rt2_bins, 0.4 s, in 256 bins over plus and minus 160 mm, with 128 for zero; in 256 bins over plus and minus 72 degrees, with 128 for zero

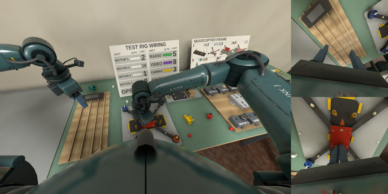R 337 15 33, 0 0 -100, -85 -52 0, 5. L 376 286 149, 1 0 -100, -58 -81 0, 68. Base. Head 0 48. Camera 108 0 471, 67 0 -74, 0 -100 0

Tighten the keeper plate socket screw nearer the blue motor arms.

0 128 128 128 128 128 37 255 128 128 128 128 128 128 98 128 128 128 128 128
